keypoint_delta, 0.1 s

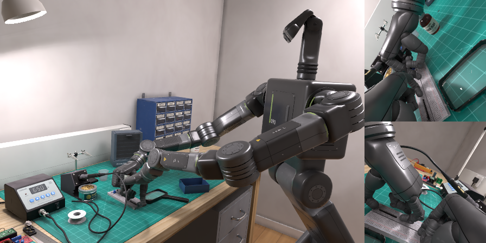R -198 485 1000, -6 89 -45, -64 -38 -67, 0, tips 22 44 80, 18 44 123, 6 44 74, -10 40 66, -22 38 60. L -148 497 942, -14 98 -16, 76 0 -65, 29, tips 16 -17 107, 16 -77 107, 6 -44 74, -10 -40 66, -22 -40 60. Camera 502, 1 18 98, 100 -7 0

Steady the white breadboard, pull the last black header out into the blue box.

R503516500503503504503504504t500500500i500497498m500500500r500500500l500500500 L499503499496500504505501496t501494500i501505501m500500500l500500500
